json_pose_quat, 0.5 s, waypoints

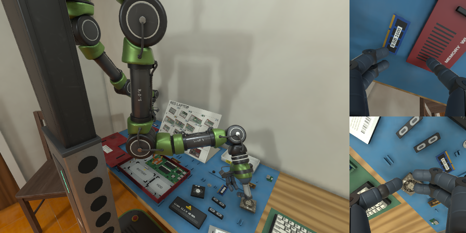R 266 -491 106, 0 0 -100, 50 87 0, 14, tips 0 -16 130, 12 15 131, -12 15 130. L 544 362 41, 3 2 -100, -94 -33 -3, 59, tips 0 39 146, 12 -38 146, -12 -38 147. Base. Camera -245 -623 652, 68 61 -41, 67 -74 0
{"right": {"position": [0.266, -0.491, 0.106], "rotation": [0.002, -0.259, -0.966, -0.001], "gripper": 0.014, "thumb": [0.000, -0.016, 0.130], "index": [0.012, 0.015, 0.131], "middle": [-0.012, 0.015, 0.130]}, "left": {"position": [0.544, 0.362, 0.041], "rotation": [0.016, -0.816, 0.578, -0.006], "gripper": 0.059, "thumb": [0.000, 0.039, 0.146], "index": [0.012, -0.038, 0.146], "middle": [-0.012, -0.038, 0.147]}, "base": [0.000, 0.000, 0.000]}

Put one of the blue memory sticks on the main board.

{"right": {"rotation": [0.003, -0.255, -0.967, -0.001], "thumb": [0.000, -0.016, 0.129], "index": [0.012, 0.015, 0.130], "middle": [-0.012, 0.015, 0.131]}, "left": {"position": [0.558, 0.353, 0.051], "rotation": [0.003, -0.969, 0.246, -0.004], "gripper": 0.060, "index": [0.012, -0.038, 0.147], "middle": [-0.012, -0.037, 0.147]}, "base": [0.000, 0.001, 0.000]}
